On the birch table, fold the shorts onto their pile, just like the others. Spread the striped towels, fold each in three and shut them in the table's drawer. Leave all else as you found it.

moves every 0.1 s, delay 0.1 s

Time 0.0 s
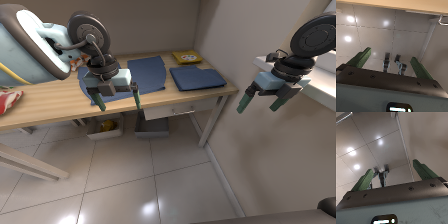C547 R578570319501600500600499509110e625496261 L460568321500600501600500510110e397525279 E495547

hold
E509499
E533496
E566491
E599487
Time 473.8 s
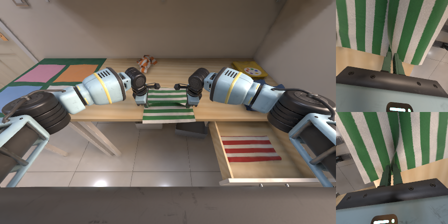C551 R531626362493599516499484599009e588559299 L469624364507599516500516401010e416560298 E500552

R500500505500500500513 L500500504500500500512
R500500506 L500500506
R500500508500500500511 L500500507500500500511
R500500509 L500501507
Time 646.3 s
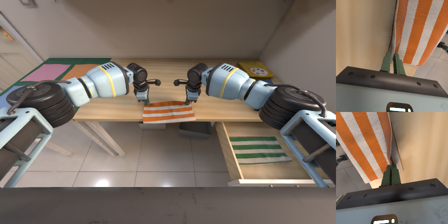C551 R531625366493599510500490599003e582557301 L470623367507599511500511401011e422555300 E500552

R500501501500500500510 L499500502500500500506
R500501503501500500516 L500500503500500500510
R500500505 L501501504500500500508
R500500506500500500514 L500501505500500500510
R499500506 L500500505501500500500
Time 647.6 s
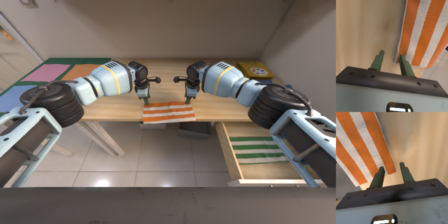C551 R531625375493599513500487599043e573557302 L470623374507599514500514401043e428555301 E500552

R500498508503500500500 L500498505502500500500
R500493505504500500500 L500492503504500500500
R499485502506500500500e517490500 L500485501506500500500
R500479500508500500500e524486500 L500479500508500500500
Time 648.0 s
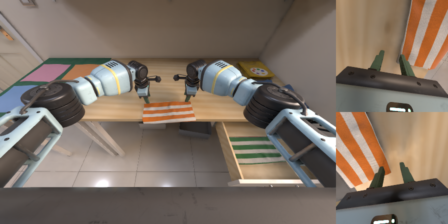C551 R531624378493598517500483598043e571557302 L470622376507598518500518402043e427555301 E500552

R500476498509500500506 L501477499508500500506
R500478494509500500500 L501478495509500500500
R500482488510500500504 L501482489511500500506e473486494
R500485478511500500500 L502484480511500500500e471486492
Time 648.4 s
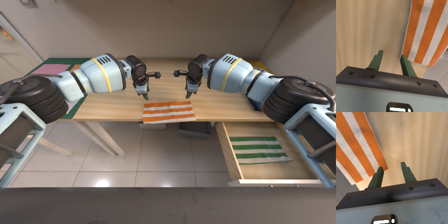C551 R531614377493595530499470595049e582551301 L470612375507595530500530405049e418550300 E500552

R499486471511500500504 L503485471511500500505e470489490
R499488465511500500500 L503488466511500500500e473492490
R499490463511500500505 L504489465511500500504
R499493466511500500500 L504493466511500500500
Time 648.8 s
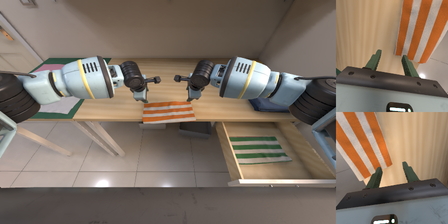C551 R530608365493588546500454589057e597548297 L471606364507588546500547411058e405545296 E500552

R499497469510500500504 L503497468510500500505
R498501471510500500500 L503500470510500500500
R499504472510500500505 L503503471510500500504
R499507473510500500500 L503507472510500500500
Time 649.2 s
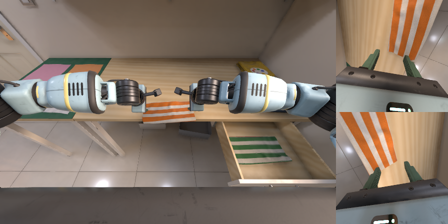C551 R530605351493579561500439579066e605549293 L473604349506579561500561421067e398545293 E500552

R499509474510500500505 L503509472510500500505
R499513474510500500500e503514496 L503513472510500500500e500515498
R500515475510500500500 L503514473510500500503
R500514480508500500500 L502513477509500500500
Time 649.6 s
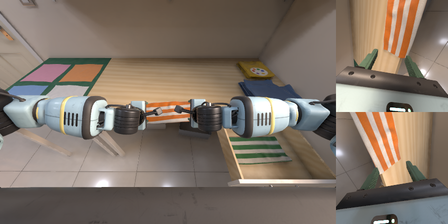C551 R529610338493567574500426567076e608557290 L475609335507567574500574432079e397554291 E500552

R499512485506500500500 L502511483506500500500
R499506492 L501506491503500500500
R500502497501500500503
hold
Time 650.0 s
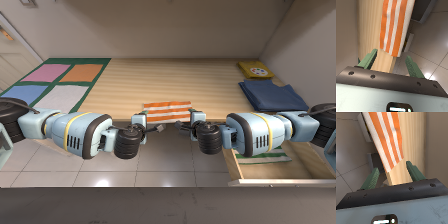C551 R529614332493562578500421562076e608561289 L475612329507561579500579438079e398558291 E500552

hold
hold
L500500500
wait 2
R500505499503501499500 L500505498503501500503
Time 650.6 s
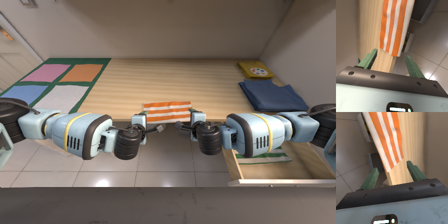C551 R529614332493561579500421562079e608561289 L475612329507561579500579438079e398558291 E500552

R500510497505501499504 L500510496506501500506
R500515495508501499500 L500514494508500500500
R500517495510501499503 L500516494510500499504
R500517496511502499500e491518499 L500517495510501499500e505517497
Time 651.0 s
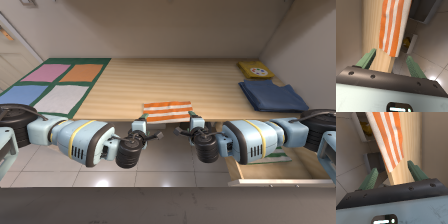C551 R529619330495554584500416554086e606566289 L475617327507554584500584446089e399563290 E500552

R500515498510502500500 L500515497510501499500
R500514500508501500500 L500514499508501499500
R500514502506501499500 L500514501506501500500
R500513504506502499500 L500514503506501500500
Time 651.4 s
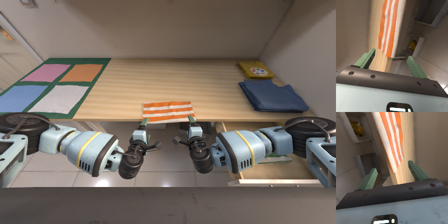C551 R529626330497542591500409542086e603573288 L475624326509542590500591458089e401570288 E500552

R500512506505502499500 L500513503505501500500
R500509506504501500500 L500510503504501500500
R500506505503501500500 L500506503503500500500
L500503502
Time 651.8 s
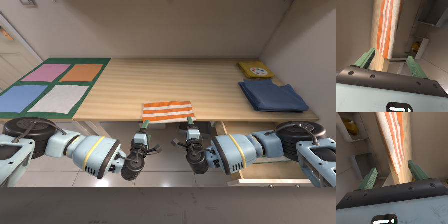C551 R529631332499534594500406534086e599578287 L475629328510534593500594465089e403575287 E500552

hold
R500500500
L500500500
hold
R500500502 L500500503
R500500505 L500500507
R500501508 L500500510e501495503
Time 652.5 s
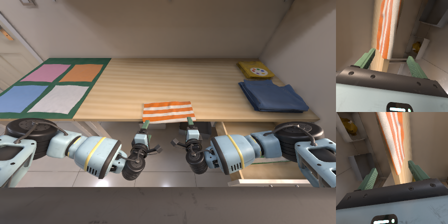C551 R529631333500534594500406534086e599579287 L475629328510534593500594465089e403575287 E500552

R500501509 L500500511e501494504
R500500510 L500500512e501496503
R500500510 L500501512e501497502
R499499510 L500500513
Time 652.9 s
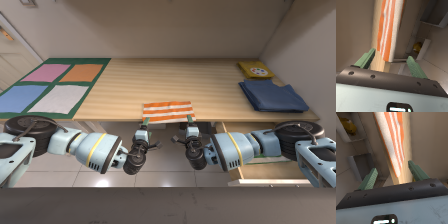C551 R529631337500535594500406535086e599578288 L475629333510534593500594465089e403573288 E500552

R500500510e497496503 L501500513
R500500509e497496503 L500500512
R500500509e498497502 L500500512
R500501510e498498502 L500501512
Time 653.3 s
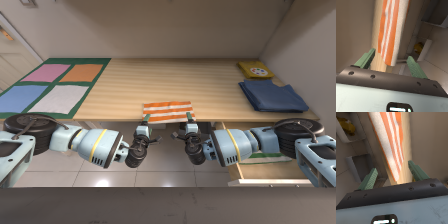C551 R529631342500534594500406534086e597576289 L475629339510534593500594466089e404572289 E500552

R500501509 L501501512
R500500507 L500500510
R500499506 L500499507
L500500504
